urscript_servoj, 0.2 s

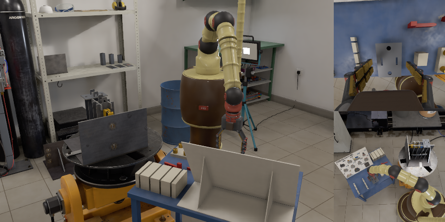R joints -16 45 32 65 0 37 30, 681 191 739, 0 0 -100, -23 -97 0, 104. Torso joints 225. Base. Camera 2057 209 1439, -91 -22 -34, -23 97 -1
servoj([-0.2847, 0.7891, 0.5597, 1.1353, 0.0000, 0.6472, 0.5151])
rq_move(54)
set_torso([0.225])
set_base([0.000, 0.000, 0.0000])

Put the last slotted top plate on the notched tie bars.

servoj([-0.2849, 0.8051, 0.5599, 1.1255, -0.0005, 0.6416, 0.5201])
